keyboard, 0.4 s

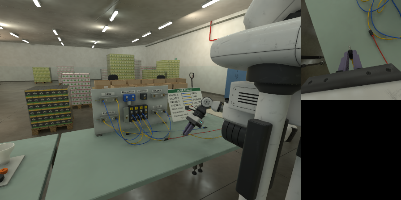R 220 382 808, -56 82 -13, -21 1 98, 13. Base. Camera 475, 0 21 98, 100 -1 0

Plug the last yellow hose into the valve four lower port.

> a26 r49 w21 e17 x13
